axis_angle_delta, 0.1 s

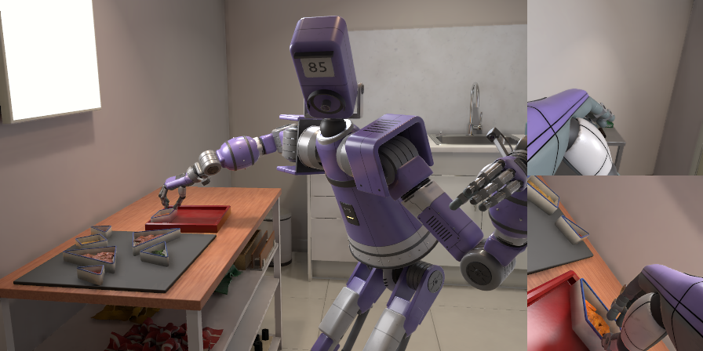R 299 -685 73, 10 -35 -93, 86 -43 26, 16, tips 15 31 124, 21 63 125, 5 62 125, -13 63 122. L 235 517 323, 78 -32 -54, -57 -71 -41, 96, tips 15 12 123, 21 -106 124, 4 -106 125, -13 -107 122. Base. Camera 991 1087 550, -52 -83 -20, -85 53 -3

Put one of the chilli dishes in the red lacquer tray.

right position: 2.6 0.5 2.1; rotation: 0.81 0.58 0.03 0.1; gripper: 1.7; thumb: 0.0 0.0 0.0; index: 0.0 0.0 0.0; middle: 0.0 0.0 0.0; ring: 0.0 0.0 0.0
left position: 0.0 0.0 0.0
base: 0.0 0.0 0.0
